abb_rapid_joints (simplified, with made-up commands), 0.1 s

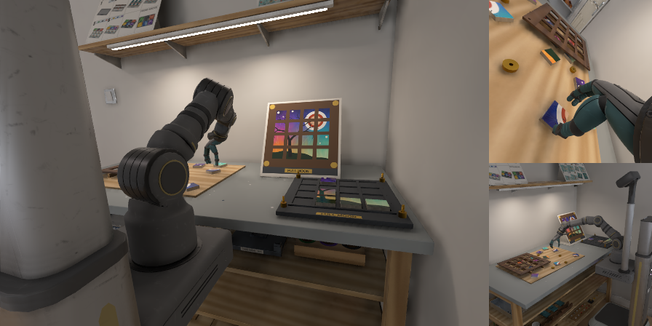R joints 12 51 37 64 3 49 -57, 605 178 55, -1 0 -100, 45 89 0, 50, tips 12 8 105, 18 70 105, 3 71 105. Torso joints 436. Base. Camera -298 -327 273, 91 36 -22, 35 -93 -6
MoveAbsJ [11.6,50.9,36.6,63.6,2.8,49.1,-56.7], v10, fine, tool0;
g_MoveTo 49.9;
Set_thumb [12.4,7.9,104.9];
Set_index [17.6,70.2,105.5];
Set_middle [3.1,70.6,105.3];
Set_torso [436.1];
Set_base [0.0,0.0,0.0];

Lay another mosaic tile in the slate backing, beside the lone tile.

MoveAbsJ [11.3,51.2,36.6,63.5,2.6,48.4,-56.9], v30, fine, tool0;
g_MoveTo 50.0;
Set_thumb [12.4,8.1,104.9];
Set_index [17.6,70.3,105.5];
Set_middle [3.1,71.0,105.3];
